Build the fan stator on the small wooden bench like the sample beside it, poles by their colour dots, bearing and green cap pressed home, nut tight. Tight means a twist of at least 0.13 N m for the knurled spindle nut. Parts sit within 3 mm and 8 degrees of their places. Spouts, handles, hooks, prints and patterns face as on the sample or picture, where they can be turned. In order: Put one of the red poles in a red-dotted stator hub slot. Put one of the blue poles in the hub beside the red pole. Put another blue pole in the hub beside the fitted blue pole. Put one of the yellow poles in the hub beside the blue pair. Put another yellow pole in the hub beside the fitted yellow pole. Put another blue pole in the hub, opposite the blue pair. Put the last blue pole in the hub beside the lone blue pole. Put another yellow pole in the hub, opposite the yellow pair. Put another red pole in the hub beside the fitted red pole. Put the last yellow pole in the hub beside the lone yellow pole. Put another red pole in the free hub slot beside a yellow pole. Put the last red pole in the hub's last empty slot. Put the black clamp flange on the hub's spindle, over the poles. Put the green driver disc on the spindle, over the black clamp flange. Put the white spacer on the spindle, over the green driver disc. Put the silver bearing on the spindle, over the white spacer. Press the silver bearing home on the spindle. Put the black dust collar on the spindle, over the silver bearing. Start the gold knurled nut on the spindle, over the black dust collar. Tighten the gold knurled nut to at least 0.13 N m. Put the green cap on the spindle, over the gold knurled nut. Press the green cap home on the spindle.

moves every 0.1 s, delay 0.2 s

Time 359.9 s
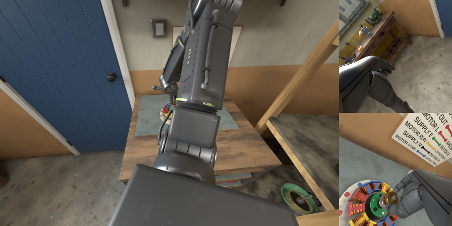C543 R511609392500600500541500591012t513523604i514557605m506537557r492534551l483533546e529503338 L382586195500600500597500476081t513510603i518411604m503410605r489410602l476412586e447515132 E425543

R500499499500512500500m500501498
R501499499500512500500t506536482r499501499
R501499499500512500500
R501499498500512500500
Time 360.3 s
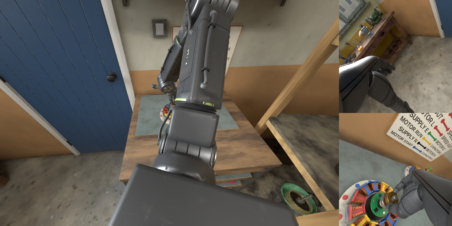C543 R511609392500600500551500586011t511523604i513557605m506537554r492535548l482534544e528504339 L382586195500600500597500476081t513510603i518411604m503410605r489410602l476412586e447515132 E425543

R501499498500513500500t509536481r500501499l500501499
R501499498500513500500
R502499498500513500500
R501499498500512500500
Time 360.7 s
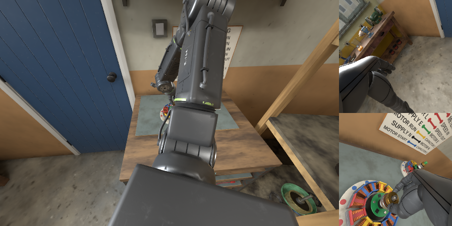C543 R511609392500600500562500578011t509524603i514557605m506538553r491535548l482534543e527505340 L382586194500600500597500476081t513510603i518411604m503410605r489410602l476412586e447515131 E425543

R501499498500513500500t513535482
R501499498500511500500
R502499497500509500500
R501499498500500500500t515536481
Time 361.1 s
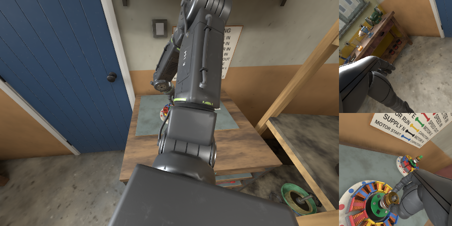C543 R511609392500600500572500569010t507524603i515556605m506538553r492536547l482535543e526506341 L382586194500600500597500476081t513510603i518411604m503410605r489410602l476412586e447515131 E425543

hold
hold
Rt517536481i505464481
hold
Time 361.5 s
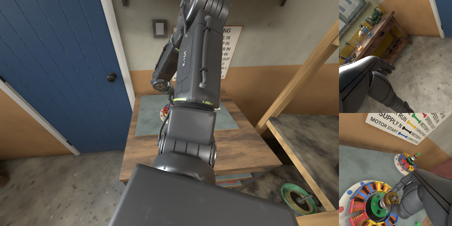C543 R511609392501600500575499566010t507524603i515556605m506538553r492536547l482535543e526506341 L382586194500600500597500476081t513510603i518411604m503410605r489410602l476412586e447515131 E425543

Rt515533484i504465482
Rt508516495i501484495
Rt499500500i501500500
R501499498500502500500t500499500i500501500
R501499499t500498500i499501500
Rt501498500i499501500
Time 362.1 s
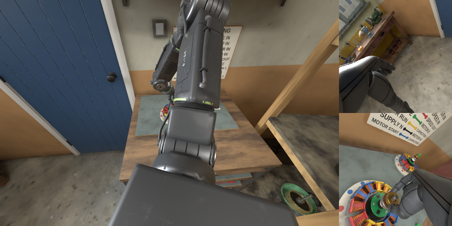C543 R511609392500600500574499567012t507523603i516557605m506538553r492536547l482535543e526506341 L382586194500600500597500476081t513510603i518411604m503410605r489410602l476412586e447515131 E425543

Rt501496500i500503500
Rt503491501i499508500m500499504r500500501l500499503
Rt504493501i498509500m500500505r500498505
Rt504496501i498504500m500500505r500499504l500498505
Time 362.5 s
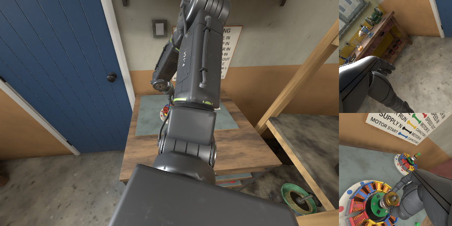C543 R511609392501600500575499566016t507520603i515560605m506538553r492536547l482535543e526506341 L382586195500600500597500476081t513510603i518411604m503410605r489410602l476412586e447515132 E425543

Rt503499500i498499500m500500505l500499503
Rr500500502l500500502
Rm500499503l501500501
Rt501500500r500500502l501500501
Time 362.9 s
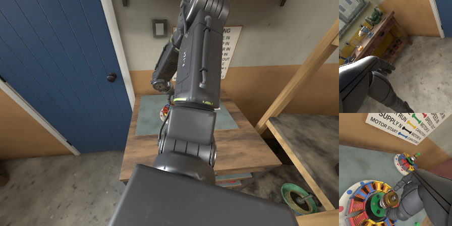C543 R511609392501600500575499566026t511514604i513567605m506537559r492535551l482533548e526506342 L382586195500600500597500476081t513510603i518411604m503410605r489410602l476412586e447515132 E425543

R502499499r500500502l500500501
Rl500500501
Rl500500501
Rr500500501
hold
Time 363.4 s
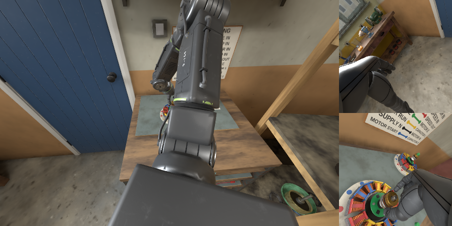C543 R511609392501600500575499566024t512514604i512565605m506536562r492534554l482533549e526506341 L382586195500600500597500476081t513510603i518411604m503410605r489410602l476412586e447515132 E425543

Rr500499501
R501499499500496500500
R501499499500485500500
R501499500500471500500
R500499500500455501500
R500499499500444501500
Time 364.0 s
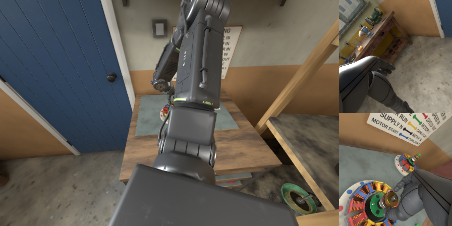C543 R511609392501600500572499569024t512514604i512565605m506536562r492533556l482533550e526506341 L382586195500600500597500476081t513510603i518411604m503410605r489410602l476412586e447515132 E425543

R500499498500437501500
R501500497500435500500
R501500498500434500500
R501500498500434500500
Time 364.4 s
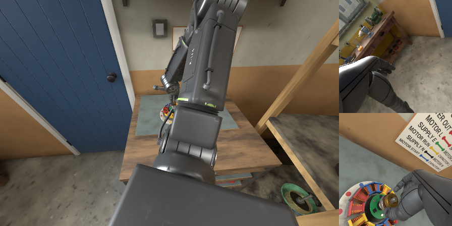C543 R511609392500600501525500597024t512514604i512565605m506536562r492533556l482533550e534503337 L382586195500600500597500476081t513510603i518411604m503410605r489410602l476412586e447515132 E425543

R501500498500433500500
R501500498500433500500
R502500499500434500500
R502500499500437500500e521532510
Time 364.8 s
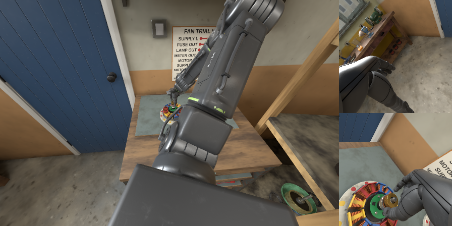C543 R511609392500600500453500588024t512514604i512565605m506536562r492533556l482533550e549508333 L382586195500600500597500476081t513510603i518411604m503410605r489410602l476412586e447515132 E425543

R502500499500444500500
R502500499500455500500
R501500498499472500500
R501499498
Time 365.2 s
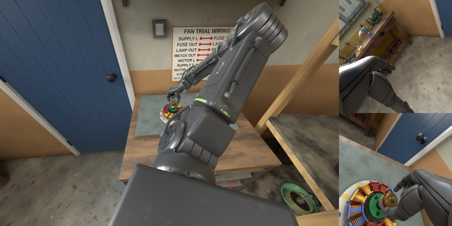C543 R511609392500600501406500535024t512514604i512565605m506536562r492533556l482533550e557517335 L382586195500600500597500476081t513510603i518411604m503410605r489410602l476412586e447515132 E425543

hold
hold
hold
R501492498
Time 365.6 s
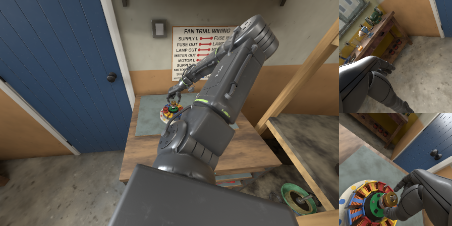C543 R511609392500600500401500511024t512514604i512565605m506536562r492533556l482533550e558521338 L382586195500600500597500476081t513510603i518411604m503410605r489410602l476412586e447515132 E425543

R504486497
R511482492499498501500
R520482485497496501500t500502500i500497500
R531490478494493501500t500504500i500495500
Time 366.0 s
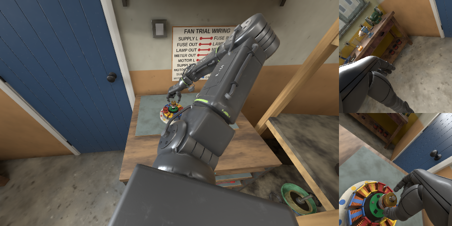C543 R511607391500600500401500512024t512514604i512565605m506536562r492533556l482533550e558520337 L382586195500600500597500476081t513510603i518411604m503410605r489410602l476412586e447515132 E425543

R542499472492491500500t500504500i500495500
R550509469491489500500t500504500i500496500
R554518467490488500500t500499500i500498500e518512491
R555524466490488500500t501510498i502489497m500500499r500500499
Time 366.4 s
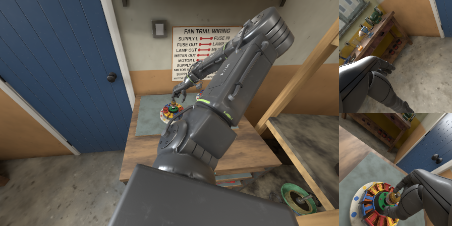C543 R520604386499600495400500505019t513517604i512561605m506536562r492533556l482533550e561518333 L382586195500600500597500476081t513510603i518411604m503410605r489410602l476412586e447515132 E425543

R554529467490488499500t500501500i500499500m499500500r500501500
R550532470490488499500t501507499i501493499r500500499
R544533474491489498500t499498501i499505501m500500501r500500501
R534531479492491498500
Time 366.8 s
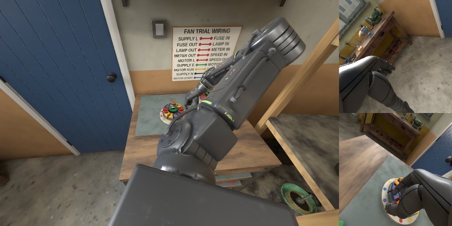C543 R537611375500599485400499493010t513522603i514554604m505536561r492534555l482533550e567522330 L382586195500600500597500476081t513510603i518411604m503410605r489410602l476412586e447515132 E425543

R525529485494493498500
R515523491
R507518495
Rr500500499
